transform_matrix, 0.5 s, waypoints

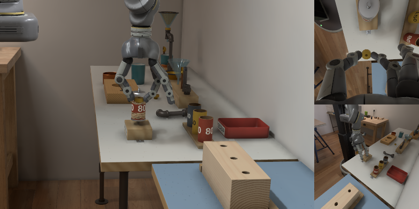R 438 -373 983, 0 1 -100, 97 -26 0, 23, tips 0 -25 175, 30 95 176, 0 22 178, -30 95 176. Camera 56 -1859 1330, 28 93 -24, 96 -28 3
matrix: 0.257 0.966 -0.001 0.438 0.966 -0.257 0.008 -0.373 0.007 -0.003 -1.000 0.983; gripper: 0.023; thumb: 0.000 -0.025 0.175; index: 0.030 0.095 0.176; middle: 0.000 0.022 0.178; ring: -0.030 0.095 0.176

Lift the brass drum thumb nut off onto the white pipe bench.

matrix: 0.954 0.300 -0.002 0.432 0.300 -0.954 0.006 -0.393 0.000 -0.006 -1.000 0.947; gripper: 0.009; thumb: 0.000 -0.015 0.172; middle: 0.000 0.004 0.171; ring: -0.030 0.095 0.177
